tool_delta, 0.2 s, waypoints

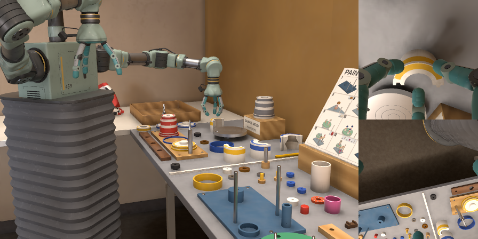R -277 103 1236, 0 100 0, 46 0 89, 142, tips 0 -82 147, 71 41 147, -71 41 147. L 166 382 1917, 0 100 0, 29 0 96, 43, tips 0 30 146, 25 -15 147, -25 -14 147. Base. Camera 473, 0 21 98, 100 2 0

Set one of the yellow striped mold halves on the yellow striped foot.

R500500500500500500500i500500500 L500501504500500500496t500498499i496502499m503501499 B500500500
